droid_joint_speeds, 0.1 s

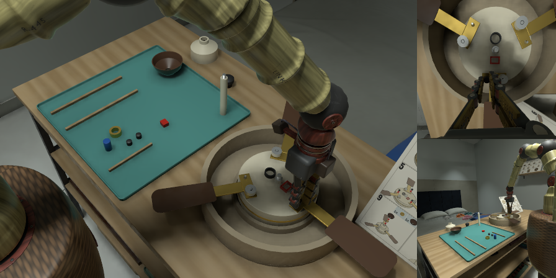R joints 24 28 33 80 1 39 59, 600 -246 102, 1 0 -100, 99 12 1, 13. Torso joints 254. Base. Camera 135 -542 868, 40 54 -74, 79 -61 -1

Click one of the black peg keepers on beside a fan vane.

[0.00, 0.04, 0.02, -0.02, 0.00, -0.04, 0.00, 1.00, 0.000, 0.000, 0.000, 0.00]
